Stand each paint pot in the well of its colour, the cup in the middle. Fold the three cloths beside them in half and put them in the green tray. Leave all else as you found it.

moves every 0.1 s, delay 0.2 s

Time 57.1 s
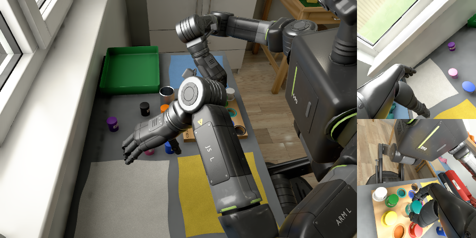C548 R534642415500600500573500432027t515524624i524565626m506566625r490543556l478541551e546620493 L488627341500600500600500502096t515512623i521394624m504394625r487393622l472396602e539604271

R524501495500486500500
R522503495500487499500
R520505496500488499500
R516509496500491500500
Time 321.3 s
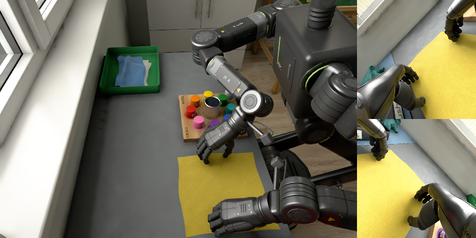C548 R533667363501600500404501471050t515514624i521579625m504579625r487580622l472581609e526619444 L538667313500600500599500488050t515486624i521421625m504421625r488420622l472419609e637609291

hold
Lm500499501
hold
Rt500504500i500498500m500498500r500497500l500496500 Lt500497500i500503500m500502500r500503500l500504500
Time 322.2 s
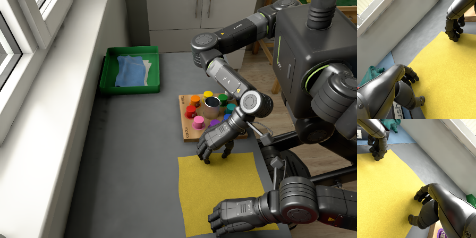C548 R533667363500600500404500471043t515518624i521574625m504577625r487574622l472575609e527620444 L538667313500600500599500488043t515483624i521426625m504424625r488426622l472426609e637609291

Rt500504500i500496500m500496500r500494500l501495500 Lt500495500i500505500m500505500r500505500l500505500
Rt500505500i500496500m500496500r500494500l500495500 Lt500495500i500505500m500505500r500505500l500505500
Rt500505500i500495500m500496500r500494500l500495500 Lt500494500i500505500m500505500r500505500l500505500
Rt500505500m500496500r500494500l500495500 Lt500494500i500505500m500506500r500505500l500505500
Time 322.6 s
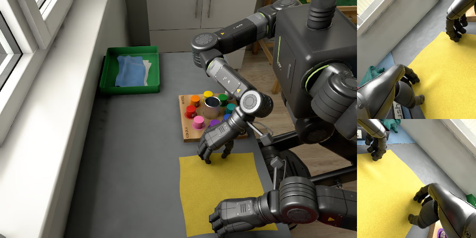C548 R533667363500600500404500471038t515519624i521572625m504573625r487567622l473568609e527620444 L538667313500600500599500488035t515480625i521432625m504427625r488432622l472432609e637609291

Rt500506500i500494500m500496501r500494500l500495500 Lt500494500i500505500r500505500l500505500
Rt500506500i500493500m500496501r500494500l500495500 Lt500494499i500505500m500501499r500505500l500505500
Rt500506500i500498500m500495500r500494500l500495500 Lt500494499i500505500r500505500l501505500
Rt500506500m500494500r500494500l500495500 Lt500494500i500505500r500505500l501505500
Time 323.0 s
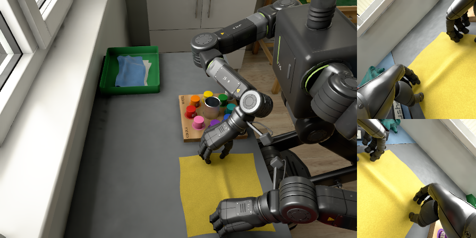C548 R533667363500600500404500471028t515526625i521570626m504568626r487558622l472561609e527620444 L537667313499600500599501488024t515473625i521439625m504430626r488439622l472439609e637609291

Rt500506500i500499499m500494500r500494500l500495500 Li500506500r500506500l500505500
Rt500506500m500494500r500494499l500495500 Lt500495500i500507499r500506500l500505500
Rt500506499m500498499r500494499l500495500 Lt500493499i500503499r500506500l500505500
Rt500506500l500495500 Lr500506500l500505500
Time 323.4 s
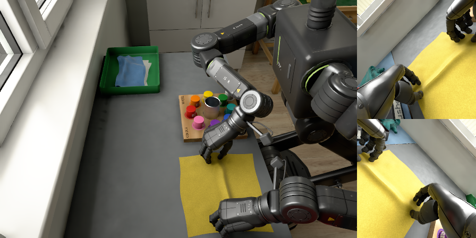C548 R533667363500600500404500471020t515531625i521569626m504563626r487552622l472555609e527620444 L537667313499600500599501488019t515469625i521440627m504430625r487445622l472444609e637609291

Rt500505500l501496500 Lt499494499r500506500l500504500
Rt500505500m500499500 Lt499495500
Rt500506500 L501501500
R500501500t500506500 Lt500496500
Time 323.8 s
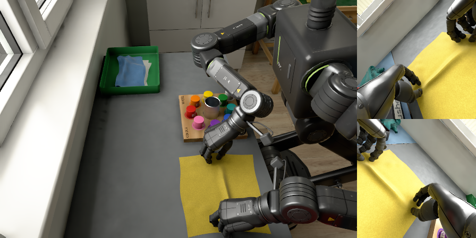C548 R533667363500600500404500471012t515538625i521569625m504562625r487547621l473549609e527620444 L538667313500600500599500488012t515463624i521441626m504429625r487453622l472450609e637609291

Rt500507499 Lt499495500
Rt500505499i500499500m500499500r500507501l499503500 Lt499495500
Rt501508497i500496499m500498499r500512500l500512500 Lt499494500
Rt502513495i500494499m500497499
